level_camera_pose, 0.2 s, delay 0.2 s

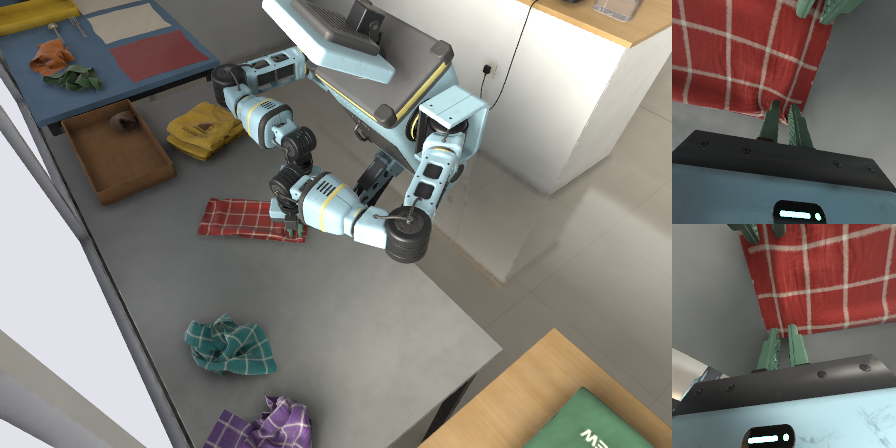R -98 940 883, -1 100 -9, -100 0 5, 13. L -110 939 772, 1 100 9, 100 -1 -6, 14. Base. Camera 954, 0 76 65, 100 0 0
R476735471499600491400500505013 L472735443501600509600499494014 B500500500

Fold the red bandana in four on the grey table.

R475736471499600491400500505006 L473735443501600509600499494008
